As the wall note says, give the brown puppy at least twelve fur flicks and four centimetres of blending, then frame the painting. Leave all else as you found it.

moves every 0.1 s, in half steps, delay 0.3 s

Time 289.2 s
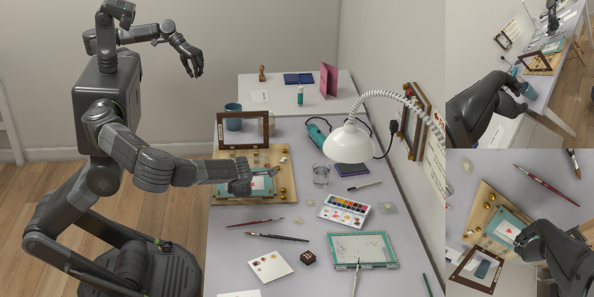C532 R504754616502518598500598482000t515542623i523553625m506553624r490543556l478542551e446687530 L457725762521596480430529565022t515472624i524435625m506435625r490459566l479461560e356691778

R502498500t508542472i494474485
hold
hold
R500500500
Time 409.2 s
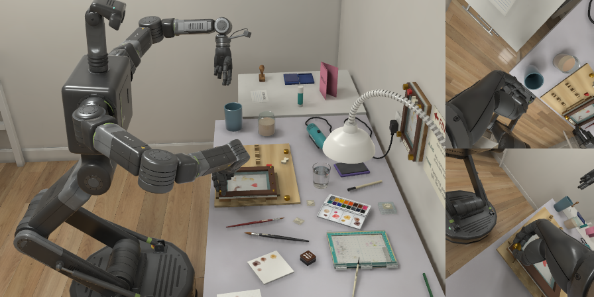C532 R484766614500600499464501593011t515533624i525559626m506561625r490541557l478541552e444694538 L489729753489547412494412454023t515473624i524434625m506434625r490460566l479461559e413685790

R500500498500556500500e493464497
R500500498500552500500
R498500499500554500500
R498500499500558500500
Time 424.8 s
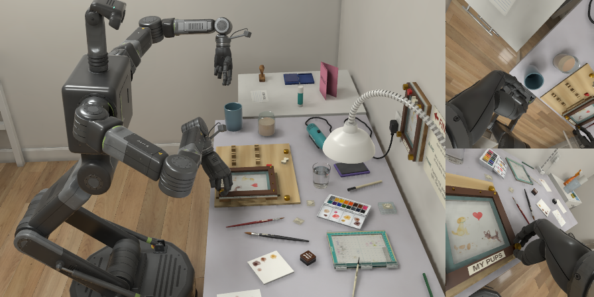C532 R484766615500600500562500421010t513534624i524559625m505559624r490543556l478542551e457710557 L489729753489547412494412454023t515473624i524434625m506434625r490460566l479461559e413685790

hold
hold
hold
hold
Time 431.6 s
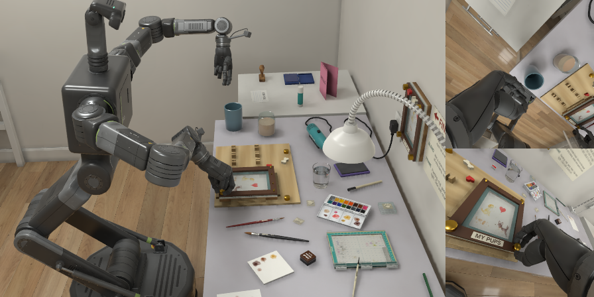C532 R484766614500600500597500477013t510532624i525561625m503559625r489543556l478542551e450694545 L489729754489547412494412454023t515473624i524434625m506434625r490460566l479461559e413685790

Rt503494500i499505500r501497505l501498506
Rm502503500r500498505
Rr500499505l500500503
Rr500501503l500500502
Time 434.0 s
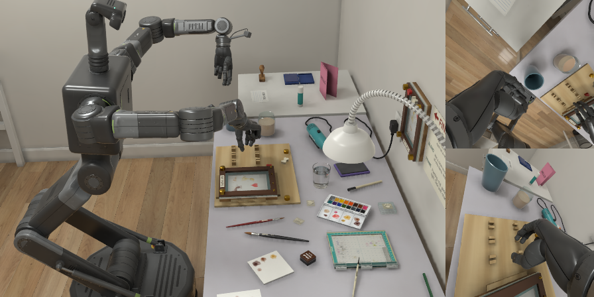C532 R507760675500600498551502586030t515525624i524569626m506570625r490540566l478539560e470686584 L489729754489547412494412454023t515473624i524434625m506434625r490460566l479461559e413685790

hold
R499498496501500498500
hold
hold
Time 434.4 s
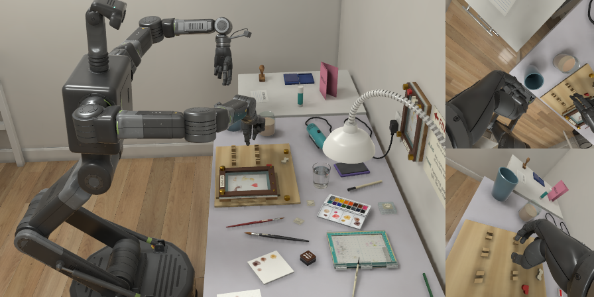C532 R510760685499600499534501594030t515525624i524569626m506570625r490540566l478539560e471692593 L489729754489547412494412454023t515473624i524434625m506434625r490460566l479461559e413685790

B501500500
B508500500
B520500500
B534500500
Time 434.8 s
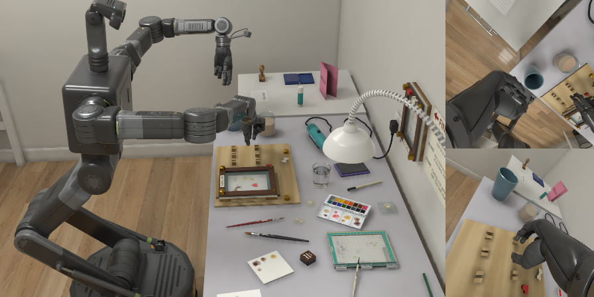C532 R510760684500600500534500594030t515525624i524569626m506570625r490540566l478539560e471692593 L489729753489547412494412454023t515473624i524434625m506434625r490460566l479461559e413685790

B545501499
B551501499
B551501499
B545500500
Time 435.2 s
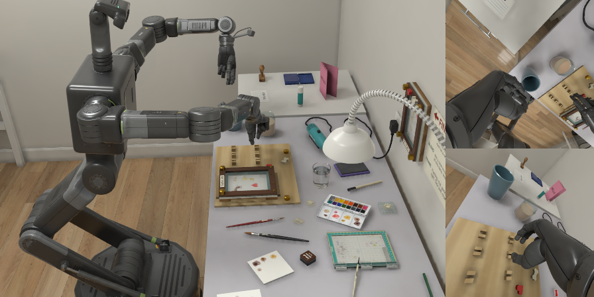C532 R514759684501600500534500594030t515525624i524569626m506570625r490540566l478539560e479692593 L493729753489547412493412454023t515473624i524434625m506434625r490460566l479461559e421685790

B535500500
B522500500
hold
hold
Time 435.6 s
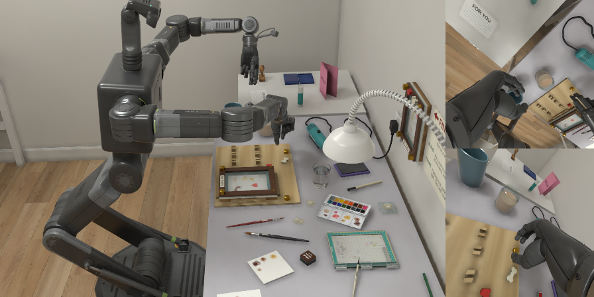C532 R540761684500600500534500594030t515525624i524569626m506570625r490540566l478539560e500692592 L519730753488547412494412454023t515473624i524434625m506434625r490460566l479461559e442685790

hold
hold
hold
hold
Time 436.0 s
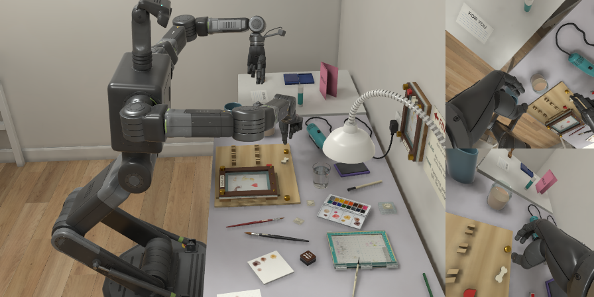C532 R544760684500600500534500594030t515525624i524569626m506570625r490540566l478539560e505691592 L523729753488547412494412454023t515473624i524434625m506434625r490460566l479461559e447685790

hold
hold
hold
hold
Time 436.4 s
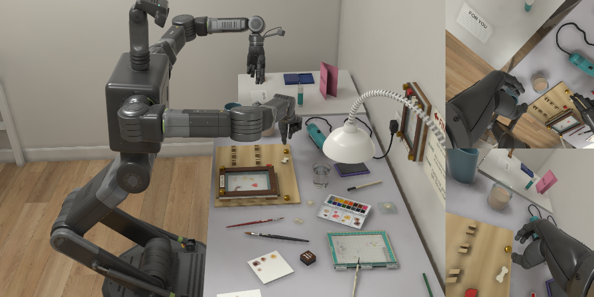C532 R544760683500600500534500594030t515525624i524569626m506570625r490540566l478539560e505692592 L523729753489547412494412454023t515473624i524434625m506434625r490460566l479461559e448685790

hold
hold
hold
hold
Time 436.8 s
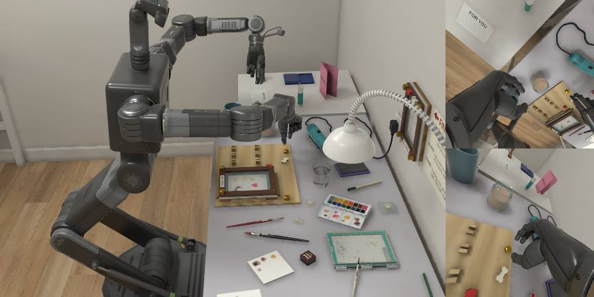C532 R544760684500600500534500594030t515525624i524569626m506570625r490540566l478539560e505692592 L523729753489547412494412454023t515473624i524434625m506434625r490460566l479461559e447685790

R499536502
R499570504500502500500
R499574502
R500542500t500502500i500496500m500497500
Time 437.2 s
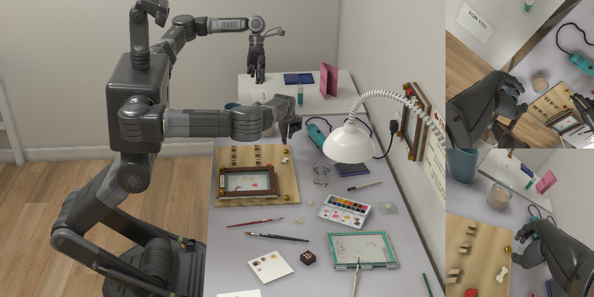C532 R544760684500600500534500594030t515525624i524569626m506570625r490540566l478539560e505692592 L523729753489547412494412454023t515473624i524434625m506434625r490460566l479461559e447685790

R498520499t500504500i500494500m500495500
Rt500504500i500494500m500495500
Rt500504500i500494500m500495500
Rt500503500i499493499m500495500
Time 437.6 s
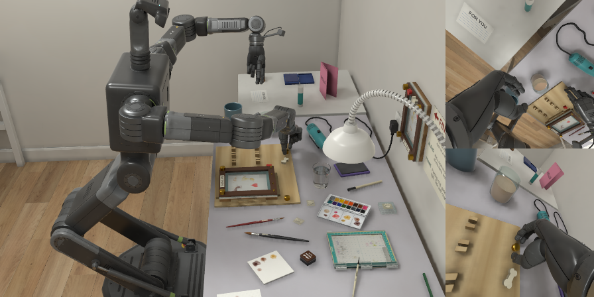C532 R545773684500600500535500594029t515525624i524568626m506569625r490540566l478539560e505700595 L523729753489547412494412454023t515473624i524434625m506434625r490460566l479461559e447685790

Rt500503500i499492499m500495500
Rt500503500i499492499m500495500
Rt500499500i500493499m500500499
Ri500492499m500501499
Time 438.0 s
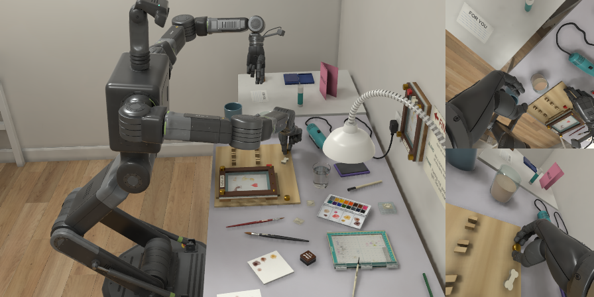C532 R545773685500600500535500594018t515530624i524564626m506562625r490540566l478539560e505701595 L523729753489547412494412454023t515473624i524434625m506434625r490460566l479461559e447685790

Rt500504499i499497499m500498499
Rt501510498i499496498m500495499r500500498l501500499
Rt501515496i498494497m500493498r500500497l501500497
R498496492500498500500i498492497m500493498r500500497
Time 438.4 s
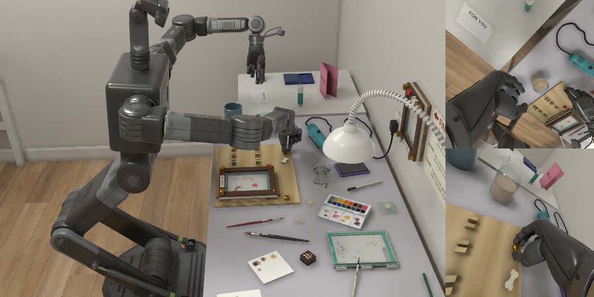C532 R545773685500600500535500594016t515529624i525559626m506561625r490540566l478539560e505701595 L523729753489547412494412454023t515473624i524434625m506434625r490460566l479461559e447685790

R497470488500488500500r500500497l501500497e503488493
R496442482500474500500r500500497e500486482
R489432461500450500500m499493497r500500497l501501498e494518466
R481442437500428500500r500500497l500500498e491546463
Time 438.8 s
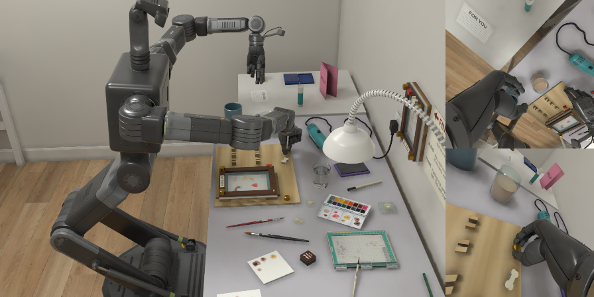C532 R545774684500600500535500594012t515532624i524559626m506559625r490540564l479539557e505701595 L523729753489547412494412454023t515473624i524434625m506434625r490460566l479461559e447685790

R477458411500410500500
R473474391500396500500r500501497l500500498
R468486378500388502500
R464494373499382502500e499494496
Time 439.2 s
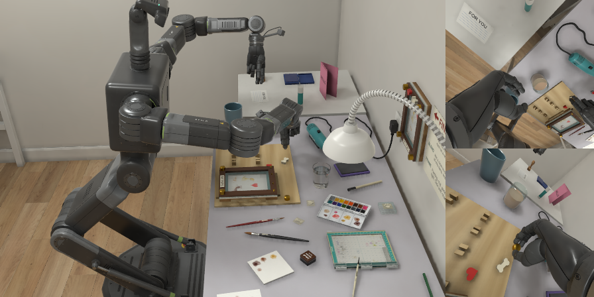C532 R543762677500600500503500600012t515531624i524558626m506559625r490540560l479540554e504703588 L523729753489547412494412454023t515473624i524434625m506434625r490460566l479461559e447685790

R465496377499382502500i499493498r499501499l500501499e502478500
R468498378498382500500e503474497
R468502378498382500500e501476487
R470504380496382501500r500501499l500501499e501456477
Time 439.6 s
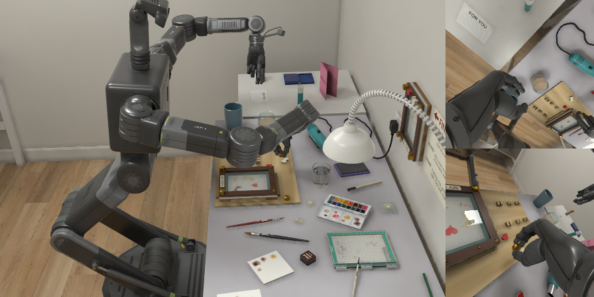C532 R536759654501600501432500573012t515531624i524558626m506559625r490541558l479540552e502706583 L523729753489547412494412454023t515473624i524434625m506434625r490460566l479461559e447685790

R472506389496392501500e500438473
R477504411496416501500e498450474
R484502440498444500500e495472479
R489502472498474500500
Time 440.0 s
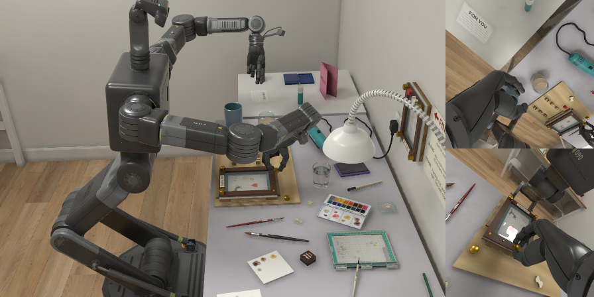C532 R530759632501600502400501508012t515532624i524558626m506559625r490541557l478541552e502699579 L523729753489547412494412454023t515473624i524434625m506434625r490460566l479461559e447685790

R498498490498492500500
hold
hold
hold
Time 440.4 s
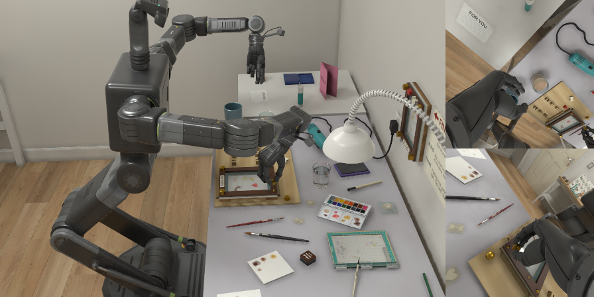C532 R526760617500600501411500455012t515532624i524558626m506559625r490542556l478542551e501692574 L523729753489547412494412454023t515473624i524434625m506434625r490460566l479461559e447685790

hold
hold
R502512491
R505524485
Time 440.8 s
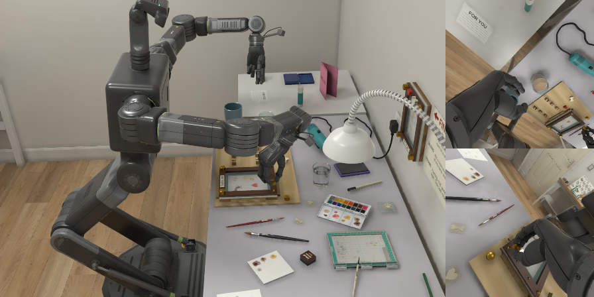C532 R526760616500600500411500455012t515532624i524558626m506559625r490542556l478542551e502692574 L523729753489547412494412454023t515473624i524434625m506434625r490460566l479461559e447685790

R505522485
R502512491
R498504499
R496502501m500492496r500501499
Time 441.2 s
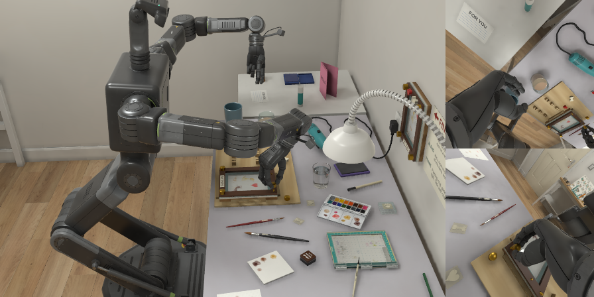C532 R527763615500600500411500455012t515532624i524558626m506559625r490542556l478542551e501694574 L523729753489547412494412454023t515473624i524434625m506434625r490460566l479461559e447685790

R498502499
R497502497
R498502499
R500502498
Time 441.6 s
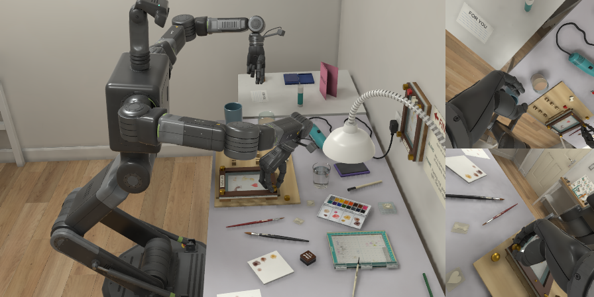C532 R527765614500600500411500455012t515531624i524558626m506558625r490542556l478542551e501695574 L523729753489547412494412454023t515473624i524434625m506434625r490460566l479461559e447685790

hold
hold
hold
R500502498500548500500
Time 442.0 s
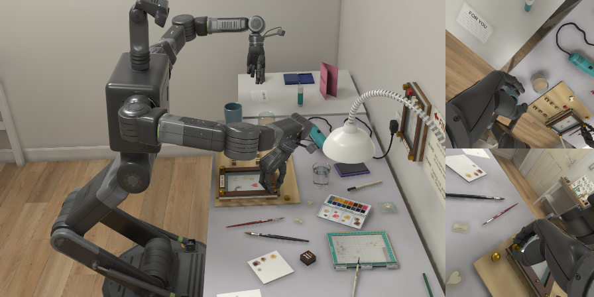C532 R527766614500600500411500455012t515531624i524558626m506558625r490543556l478542551e501695574 L523729753489547412494412454023t515473624i524434625m506434625r490460566l479461559e447685790

R500502498500596500500e488514464
R497500497500618500500
R497500497500618500500t502512497m500493497e469508429
R497500497500620500500
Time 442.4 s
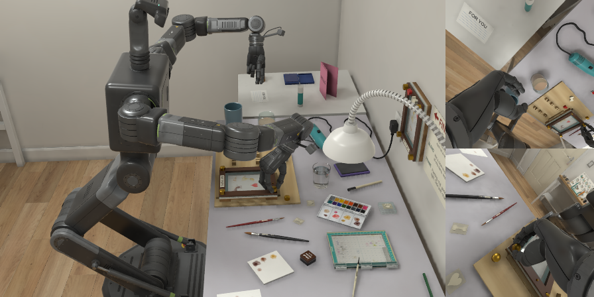C532 R527766614500600500406500466012t515531624i524558626m506558625r490543556l478542551e501696573 L523729753489547412494412454023t515473624i524434625m506434625r490460566l479461559e447685790

R497500497500618500500e449502411
R497500495500620500500
R497500495500620500500e435492412
R497502495502618500500
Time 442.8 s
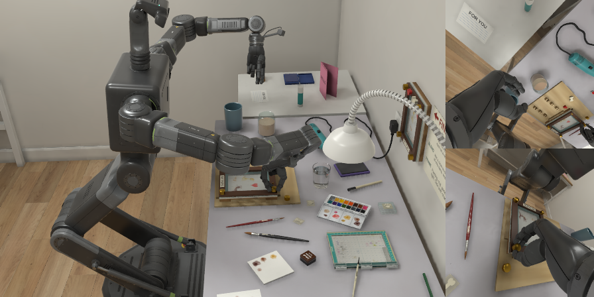C532 R527766614500600499412500547012t515531624i524558626m506558625r490543556l478542551e495698559 L523729753489547412494412454023t515473624i524434625m506434625r490460566l479461559e447685790

R497502495502610500500e440476436
R497500495502594500500
R495500497500572500500e474462475
R495502497500562500500
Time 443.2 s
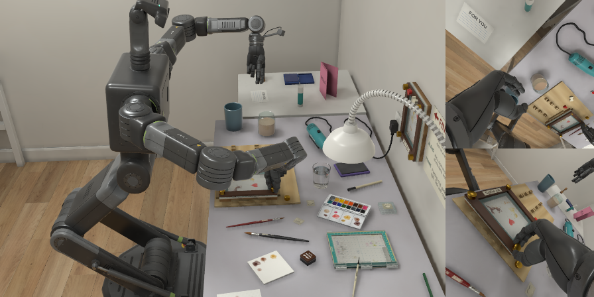C532 R527766614500600499477501597012t515531624i524558626m506559625r490543556l478542551e482697542 L523729753489547412494412454023t515473624i524434625m506434625r490460566l479461559e447685790

R495502497500558500500t503512496
R495500495500556500500e496462499
R493500496500554500500
R493500497500552500500
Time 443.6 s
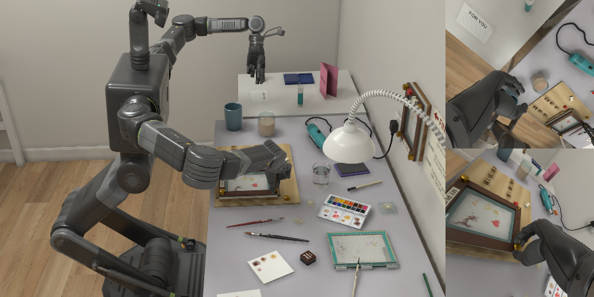C532 R527766614500600500534500594012t515532624i524558626m506559625r490543556l478542551e475690535 L523729753489547412494412454023t515473624i524434625m506434625r490460566l479461559e447685790

R493502497500554500500
R493502497500558500500
R494502499500572500500
R496500499500586500500t503510497i498492497m499491496e525534521
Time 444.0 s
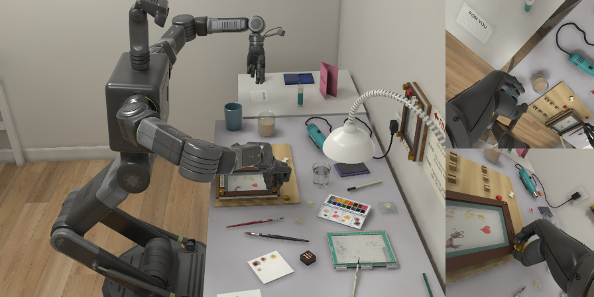C532 R527766614500600500567500575012t516532624i525559626m506559625r490543556l478542551e474685535 L523729753489547412494412454023t515473624i524434625m506434625r490460566l479461559e448685790

R496500499500600500500
R496500499500608500500e559532560
R496500499500616500500
R496500501498620500500e570534591
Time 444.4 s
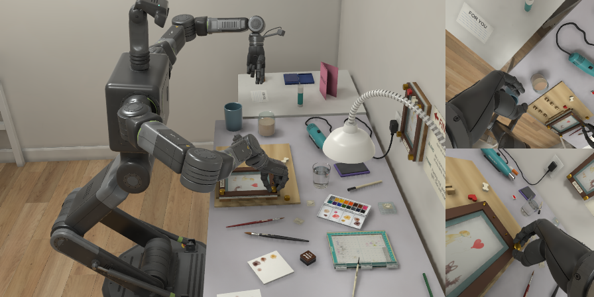C532 R527766614500600500591500541012t516533624i525559626m506559625r490543556l478542551e476693536 L523729753489547412494412454023t515473624i524434625m506434625r490460566l479461559e447685790

R496500501498606500500t501512497
R496498501498578500500t500511497m500494497
R496498499498546500500t500505499i499497499m500497499
Rt501500500i500501500m500499500e510502518
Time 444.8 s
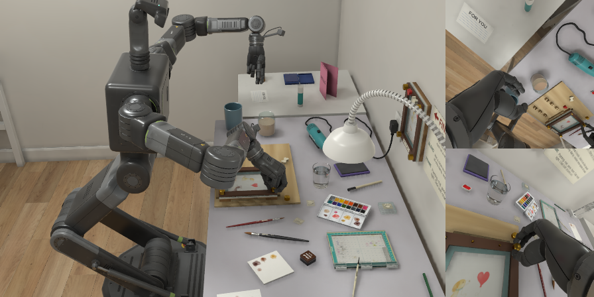C532 R527766614500600501589500454011t517532624i524559626m505558624r490543556l478542551e488700550 L523729753489547412494412454023t515473624i524434625m506434625r490460566l479461559e447685790

R496498499500504500500t501499500i500501500m500501500
Rt501498500i500501500m500501500
Rt500498500i500502500m500502500
Rt500497500i500503500m500503500
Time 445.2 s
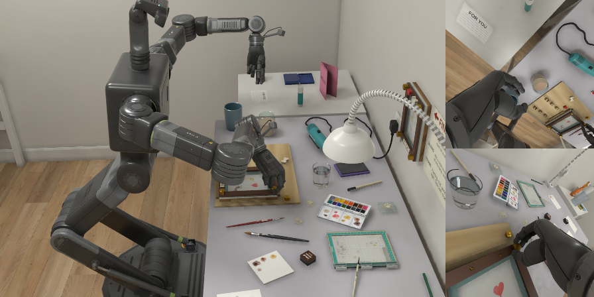C532 R527766614500600500566500424013t516531624i524560626m506558625r490543556l478542551e493703558 L523729753489547412494412454023t515473624i524434625m506434625r490460566l479461559e447685790

Rt499493500i500511499m500510500r500499502l500499501
Rt499495500i499509499r500498506l501498505
Rt499497500i499505499r500499504l500499504
Rt499499500i499501500m501502500r500499506l500499503
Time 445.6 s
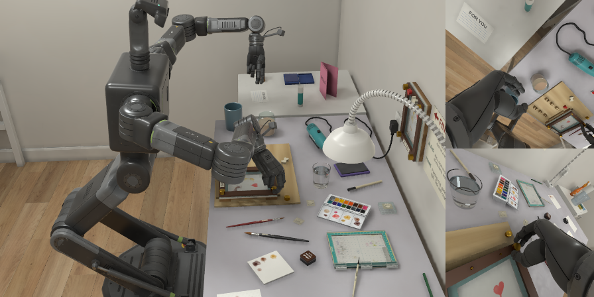C532 R527766614500600500566500424018t517528624i525563626m506561625r490543556l478542551e493703558 L523729753489547412494412454023t515473624i524434625m506434625r490460566l479461559e447685790

Rr500499505l500500502
Rr500499505
Rr500500502l501500502
Rr500500501
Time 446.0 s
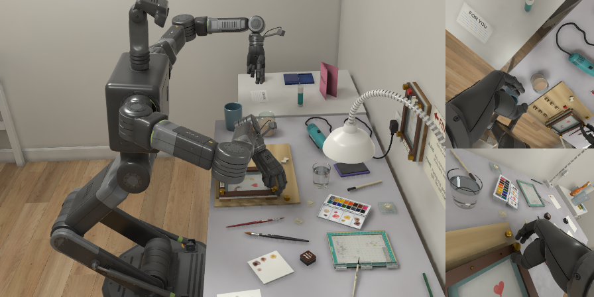C532 R527766614500600500566500424032t516524624i524571625m506570625r490541561l478540555e493703558 L523729753489547412494412454023t515473624i524434625m506434625r490460566l479461559e447685790

Rl500500502
R500494498500472500500l500500502
R500484498500426500500
R499482496500392500500e451454421
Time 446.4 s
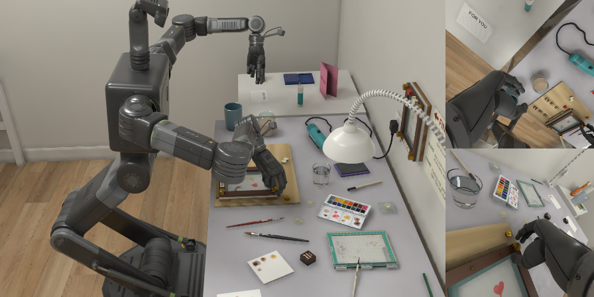C532 R527766614500600500566500424032t515523624i523571625m507570625r490540566l479540557e493703558 L523729753489547412494412454023t515473624i524434625m506434625r490460566l479461559e447685790

R497490497500382500500e436456410
R497496497502382500500e427468416
R498498499502382500500
R498498499502396500500e450462454
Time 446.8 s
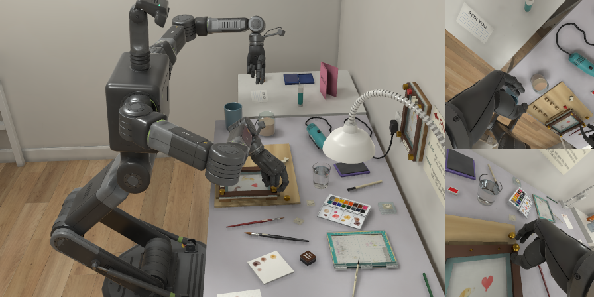C532 R527764614500600500591500460032t515523624i523571625m507570625r490540566l478539559e488698549 L523729753489547412494412454023t515473624i524434625m506434625r490460566l479461559e447685790

R500498498502414500500
R500496498502428500500
R500498498502434500500e498460500
R499498496502440500500
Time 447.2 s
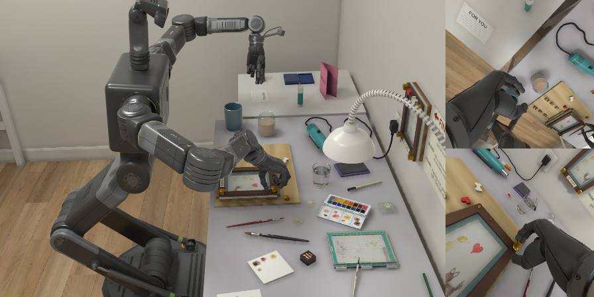C532 R527764614499600499592501538032t515523624i523571625m507570625r490540566l478539559e475691535 L523729753489547412494412454023t515473624i524434625m506434625r490460566l479461559e447685790

R501496498502444500500e505488505
R501498498500446500500e502526500
R500498498500446500500e499548496
R497498497500440500500
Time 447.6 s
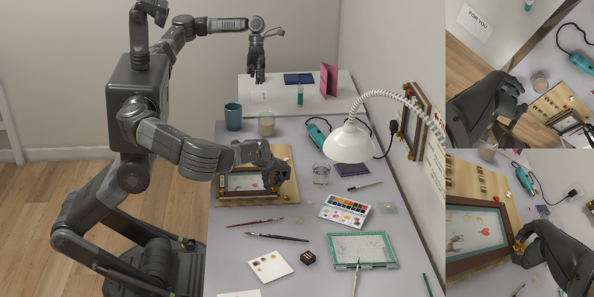C532 R527764614500600500564501577032t515523624i523571625m507570625r490540566l478539559e474683535 L523729753489547412494412454023t515473624i524434625m506434625r490460566l479461559e448685790

R498498499502428500500
R498498500502418500500
R498500500500406500500
R500500500500392500500e560518564
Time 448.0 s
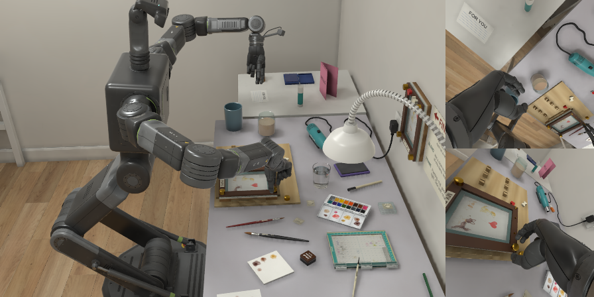C532 R527764614500600499529501596032t515523624i523571625m507570625r490540566l478539559e475690535 L523729753489547412494412454023t515473624i524434625m506434625r490460566l479461559e447685790

R500498500500384500500
R500496500500382500500e565504588
R498498499500380500500
R498498499500380498500e552494591
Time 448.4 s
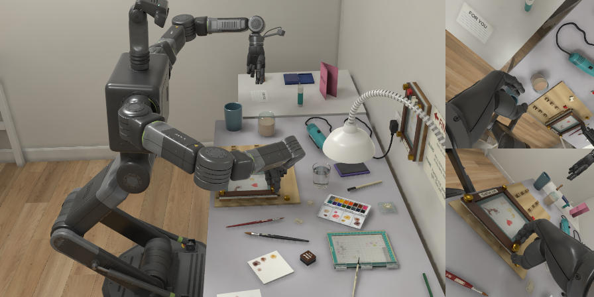C532 R527764614500600500463500593032t515523624i523571625m507570625r490540566l478539559e484696544 L523729753489547412494412454023t515473624i524434625m506434625r490460566l479461559e447685790

R498500499500380498500t500505500i500496500m500496500
R500502498498380499500e534486578
R499508496498398499500i500496500m500496500
R501508496498422499500t500504500i500496500m500496500
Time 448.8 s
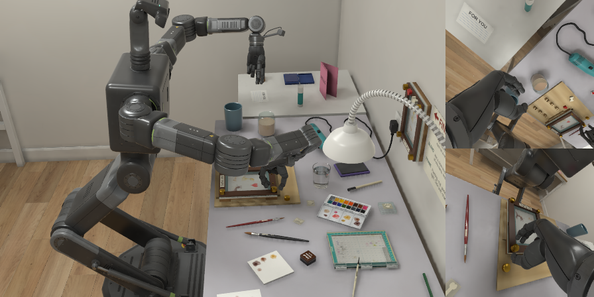C532 R527764614500600501406499534032t515523624i523571625m507570625r490540566l478539559e496697561 L523729753489547412494412454023t515473624i524434625m506434625r490460566l479461559e447685790

R499506496498454499500i500496500m500496500
R499504496498480499500t499504500i500496500m500495500
Rt499504500i500496500m500495500
Rt500499500i500496500m500495500
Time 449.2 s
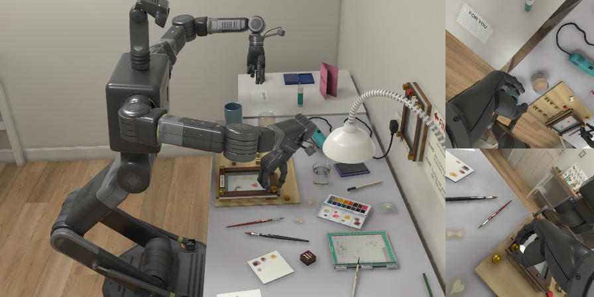C532 R527765614499600501407500463022t516528624i523566625m507565625r490540566l478539559e501696573 L523729753489547412494412454023t515473624i524434625m506434625r490460566l479461559e447685790

Ri500495500m500501500
Ri500495500
R500500500500512500500t500502500i500499500m500498500
R500500500500530500500t500507499i500498499m500495499r500500499e497500495
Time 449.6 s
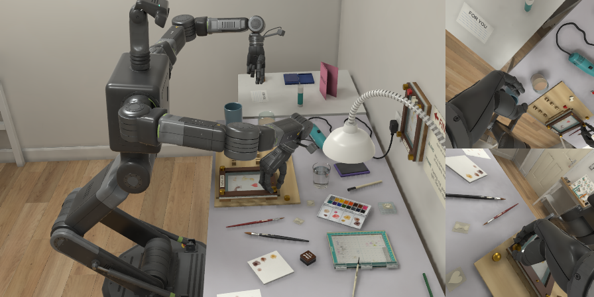C532 R528766614500600500411500455015t515530625i523561625m507561626r490540566l478539559e501695574 L523729753489547412494412454023t515473624i524434625m506434625r490460566l479461559e447685790

R498500499502558500500t500508498i499497498m499494498r500500497l500500497
R498498499502588500500i499497499l501500497
R498500499500608500500t501507498i499497499r500500497e476512442
R500498498500614500500t501508498i499496499m500495498r500500497l501501498
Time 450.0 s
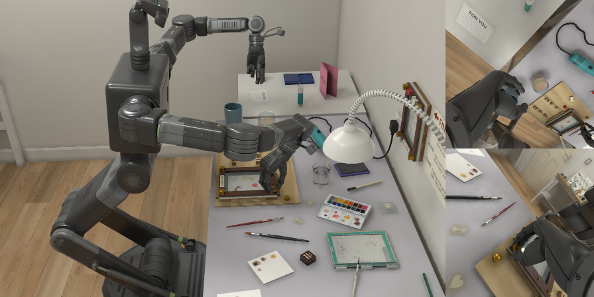C532 R528766614500600499407499464014t515531624i524559626m507561626r490540566l478539559e501696573 L523729753489547412494412454023t515473624i524434625m506434625r490460566l479461559e447685790

R500498498500614500500l500500498e459502421
R497498497501614498500t501509498i499495498m500494498r500500497l500500498
R497498497501612498500t501510497i499494498m500493497l500500498
R499498496500614500500t501511497r500501497l500501498e436490416
